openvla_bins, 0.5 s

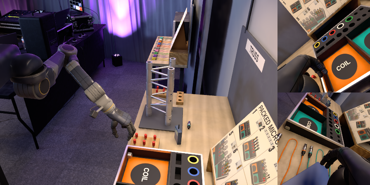R -34 535 501, 1 87 50, 49 -44 76, 50, tips 15 14 124, 24 79 125, 6 79 125, -10 41 66, -21 39 59. L -72 196 1017, 1 87 49, -98 -8 17, 40, tips 15 -19 124, 24 -75 125, 7 -74 125, -10 -40 66, -21 -39 60. Base. Camera 861, -2 -87 -49

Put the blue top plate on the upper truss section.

128 128 128 127 128 129 135 128 128 128 128 128 128 128 128 128 128 128 128 128 128 128 128 128 128 128 128 128 106 128 128 128 128 128 128 128 128 128 128 128 128 128 128 128 133 98 128
